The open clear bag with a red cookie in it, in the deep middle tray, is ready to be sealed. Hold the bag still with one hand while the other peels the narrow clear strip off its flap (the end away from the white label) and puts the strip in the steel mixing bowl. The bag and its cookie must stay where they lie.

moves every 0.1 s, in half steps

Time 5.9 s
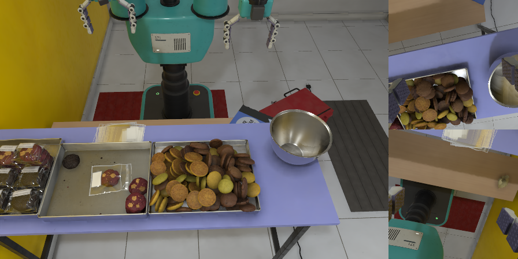C552 R436625445500600500400500497116e427534548 L540632438500600500600500503116e519536537

R500498503 L500496503
R500502503 L500502503
R500516503e500518493 L500516503e503520493
R500532503e500536493 L498534501e501538494
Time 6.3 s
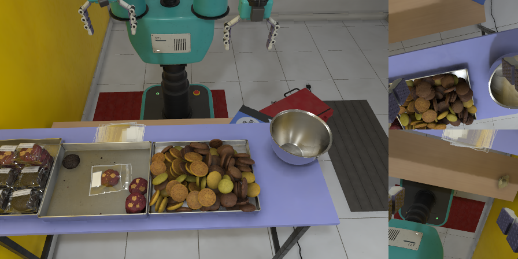C552 R436627445500600500400500497116e427534548 L540634438500600500600500503116e519536536

R498544501e501550494 L498544501e501550494
R498538501e501546494 L498538501e500546497
R500524503e501530494 L500522503e500530497
hold
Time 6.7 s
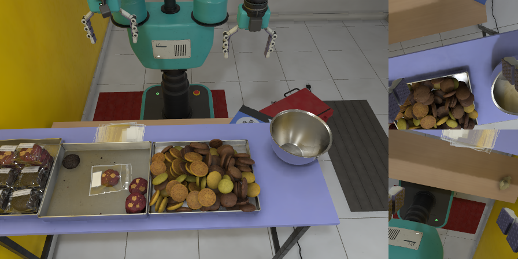C552 R436633445500600500400500497116e427542548 L540641438500600500600500503116e519544537

hold
hold
hold
hold
R494504487496496498460 L483502493501492502460
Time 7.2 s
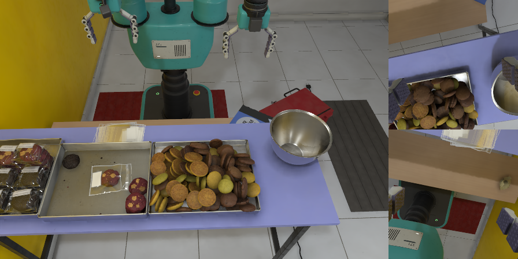C552 R436633445500600500400500497116e427543548 L540641438500600500600500503116e519544537

R488510472493490497460 L464508481503484505460
R480520451491484494460 L441516466506472508460
R475526437488480494500 L426522455510464510500
R472532429484478492460 L418526450511460512460
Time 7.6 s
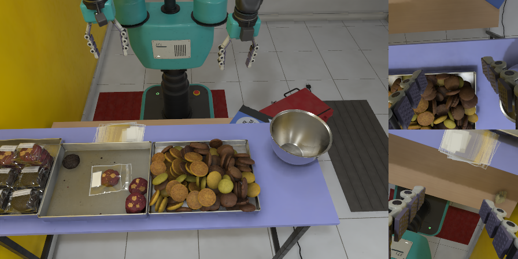C552 R433637438503600496401503488078e427543542 L531644432496600503598503518078e519546530

R472532429484476492460 L415526450509460513460
R473532431484476492460 L415526450509460513460
R476534431484476492460 L415528450509460513460
R476536431484476492460 L417530449510458515479
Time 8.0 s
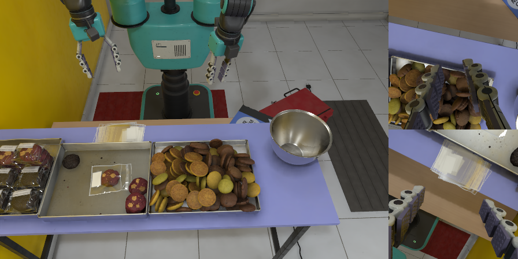C552 R428643424510599487404506473076e426544532 L516649423487599508590508543029e518550517

R476536431484476492500 L418530448509458513500
R477536430484478492460 L420530449509458513500
R479538432485478493460 L420532449509460513500
R481542432484478494464 L420534449508460514500
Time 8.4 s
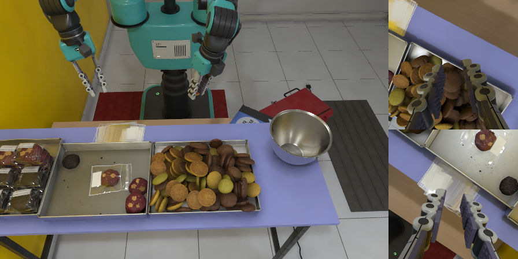C552 R424652410519596480410508457010e423548520 L499657412476597510573511568025e515556506

R484542433483476493500 L421536448508458514500
R485544434484476492500 L421538448509458513500
R486544436484476492500 L421540448509458513500
R488548435484478492500 L424542448509458513500
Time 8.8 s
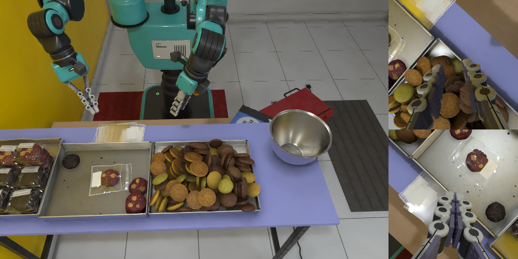C552 R421661397527593474418508443000e420554508 L484664402467594508552511585025e512564496

R492550437484478492500 L427542449509460513500
R494552440485476493500 L430544449508460514500
R497552441485476493500 L430548449508458514500
R501556443484476492500 L431552448509458513500
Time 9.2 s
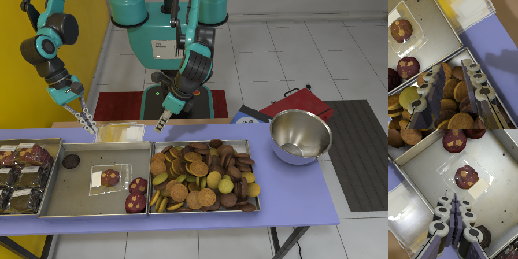C552 R420671386536589471428506431000e416562496 L471673392458591504527509596025e509572487

R503558446484476492500 L434556449509458513500
R507560448484476492500 L437560449509458513500
R511562453484478492500 L442564453509458513500
R516564457485478493500 L449568453509460513500
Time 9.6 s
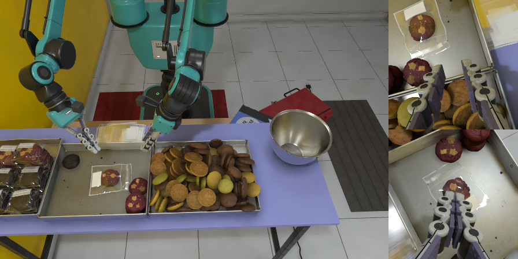C552 R421683376545584468439502421000e412574484 L460685383451587498501503600025e505583480

R519564462488480494500 L456570455506464513500
R521558468492486496500 L463566462503476508500
R521548475 L475558471
R518536484 L483544480
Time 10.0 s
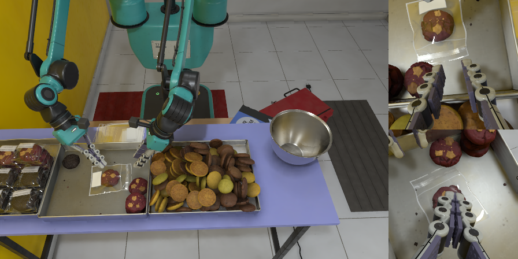C552 R425693370550581469446500416000e411585476 L453697376448585493488500599025e502595474

R513524491 L492532486
R508512497
L500504500500500500500
hold
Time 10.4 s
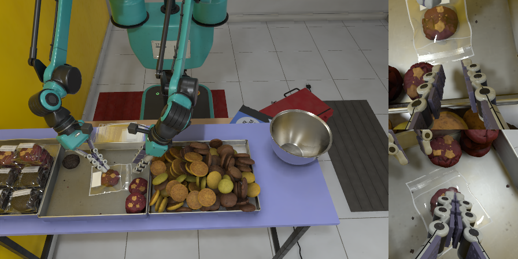C552 R426696369549581468446500416000e411588474 L452701375448585493488500599025e502600472

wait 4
R501494502
R502492503 L504492502
R502492503
hold
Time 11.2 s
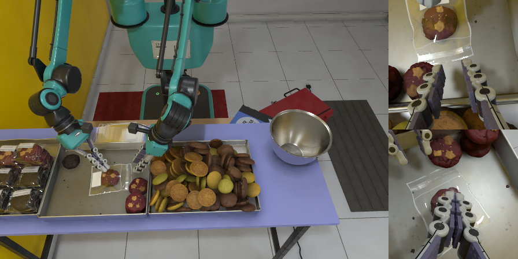C552 R426696369549581468446500416000e411588475 L453700375448585493488500599025e502599472

L501496502
hold
hold
R500520503 L477508499
R499542506 L455520495
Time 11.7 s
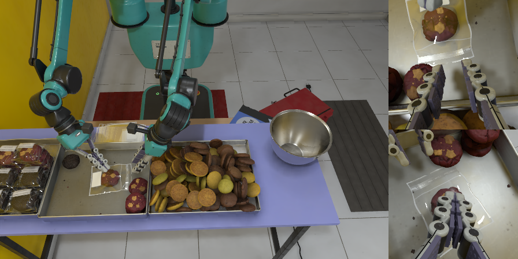C552 R426698370549581468446500416000e411588474 L451701375448585493488500599025e501600472

R498548504 L443530492
R500536503 L450530492
R501522502 L468524496
R502516503 L482518498
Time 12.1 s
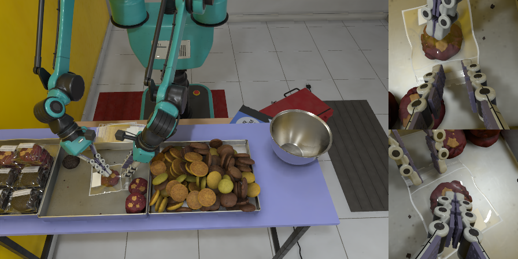C552 R426705370549581468446500416000e411593472 L442707373448585494488500599025e497607470

R502510503 L493516500
L498514501
hold
hold
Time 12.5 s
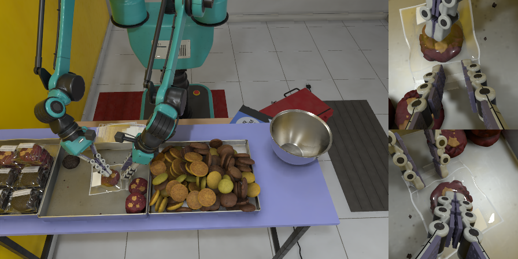C552 R426705370550581468446500416000e411594471 L441709373448585493488500599025e496610470

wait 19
L503502500
L506502501
L511500502
L517500503
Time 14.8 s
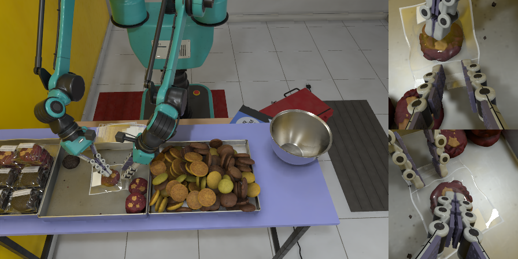C552 R426705370550581468446500416000e411594471 L442709373447585493488500599025e496610470

L520502503500500500500
L521500502
L521502505
L522502507
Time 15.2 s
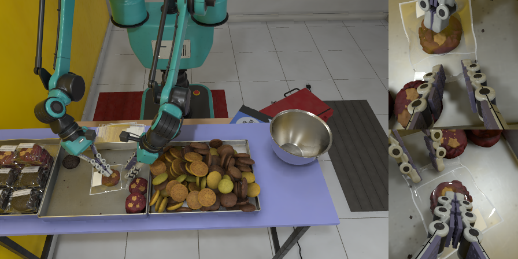C552 R426705370550581468446500416000e411594471 L445709373447584493488500599025e498609470

L520502511
L520502511500500500497
hold
L510502500500500497495
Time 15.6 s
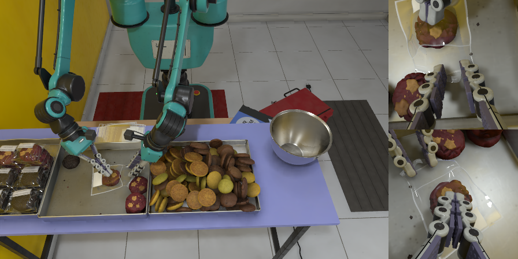C552 R426705370550581468446501416000e411594471 L448709375446584493487500599020e499607470

hold
L500502497500500497497
L502502496500500500500
L502502496500500500497
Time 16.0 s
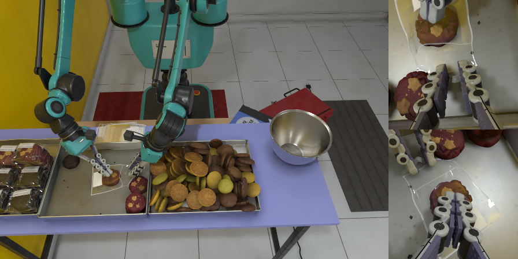C552 R426705370550581468446500416000e411594471 L448709375447585493488500599015e499607470

hold
hold
hold
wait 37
L502502499500500500494
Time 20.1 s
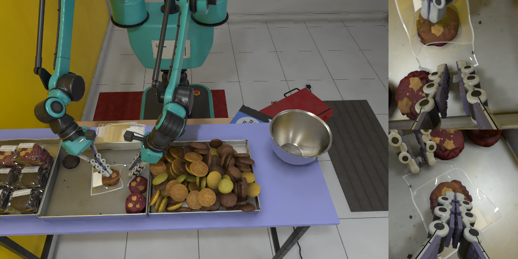C552 R426705370550581468446500416000e411594471 L448709374447585493488500599012e499608470

L502502499500500500494
L502500499500500500495
hold
hold
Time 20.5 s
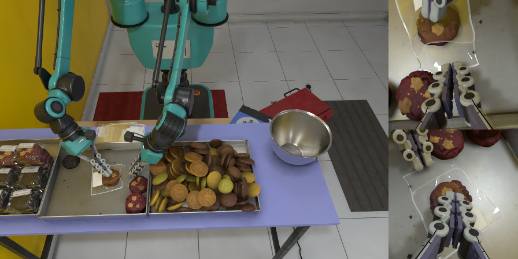C552 R426705370550581468446500416000e411594471 L448709374447585494488500599002e499608469

hold
hold
hold
hold
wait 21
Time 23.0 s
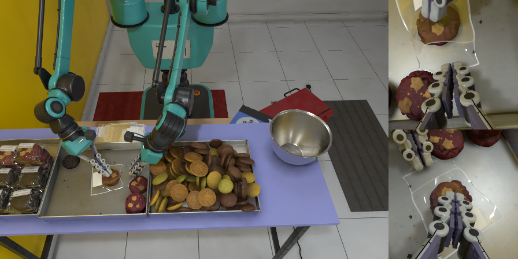C552 R426705370550581468446500416000e411594471 L448709374447585494488500599002e499608469

hold
hold
hold
hold
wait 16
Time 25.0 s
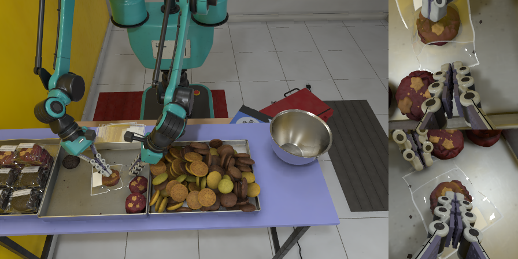C552 R426705370550581468446500416000e411594471 L448709374447585494488500599002e499608469

hold
L501494502
L501484502
L500472500494498499500
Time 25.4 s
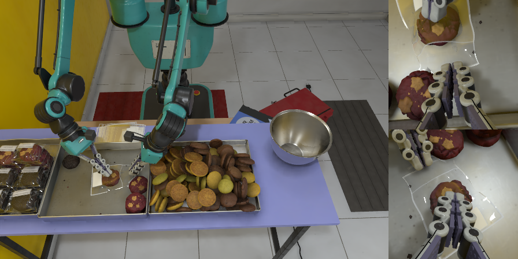C552 R426705370550581468446500416000e411594472 L448708374447585494488500599002e499607470

L499462496489494498500
L495456489483490497500
L493454480485490496500
L494452475484490494500
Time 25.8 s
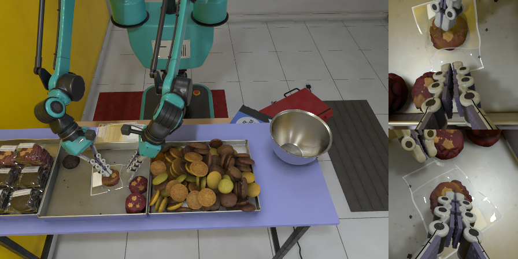C552 R426705370550581468446500416000e411594471 L447703373449585486484507598002e499599472

L495448472485490493500
L501444474485490493500
L508438477487492492500
L520436483487492489500
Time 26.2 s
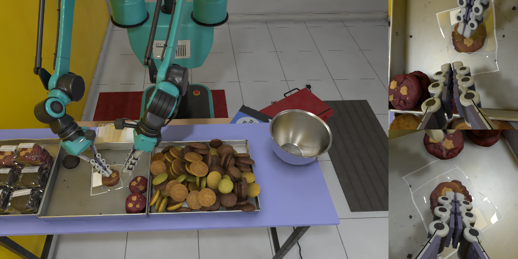C552 R426705370550581468446500416000e411594471 L447692367454585474478517596002e498593476

L530432491486492488500
L540430498488494486500
L550430504491494487500
L542446504495496489500
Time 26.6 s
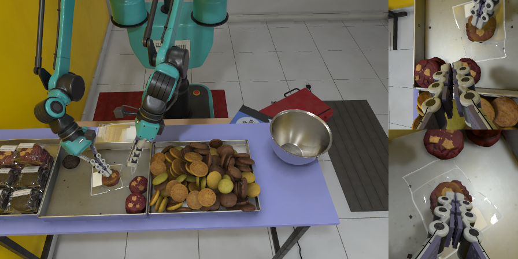C552 R426705370550581468446500416000e411594471 L452681366461586467476525594002e499582481

L525468504
hold
L503496500
hold
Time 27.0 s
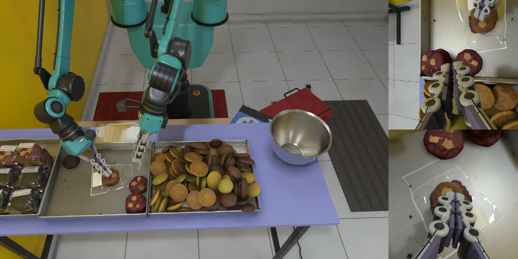C552 R426705370550581468446500416000e411594471 L457676367465587465476527593002e500579483

hold
hold
hold
L500500500
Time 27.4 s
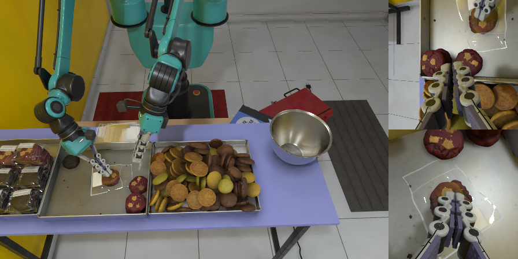C552 R426705370550581468446500416000e411594471 L457676367465587465476527593002e500579483

hold
hold
hold
hold
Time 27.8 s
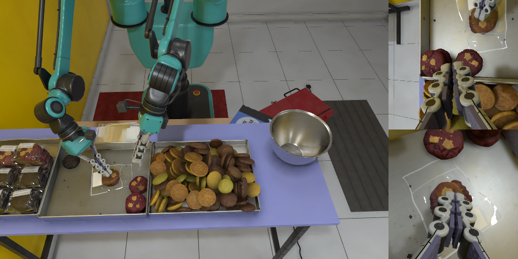C552 R426705370550581468446500416000e411594471 L456677366465587465476527593002e500580483

hold
hold
hold
hold
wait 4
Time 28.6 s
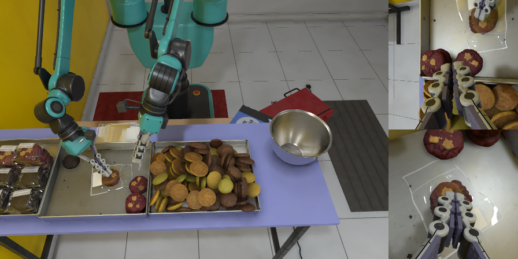C552 R426705370550581468446500416000e411594471 L456677366465587465476527593002e500580483

hold
hold
hold
hold
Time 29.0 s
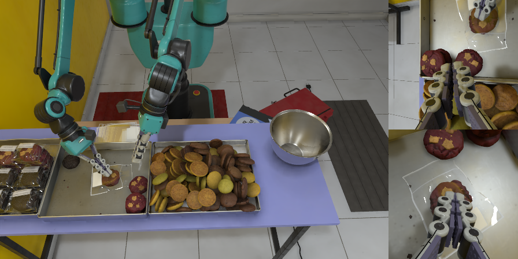C552 R426705370550581468446500416000e411594471 L456677366465587465476527593002e500580483

hold
hold
hold
hold
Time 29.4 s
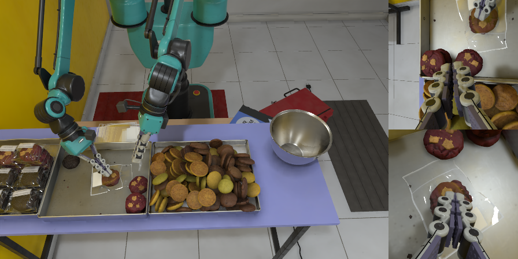C552 R426705370550581468446500416000e411594471 L456677366465587465476527593002e500580483

hold
hold
hold
hold
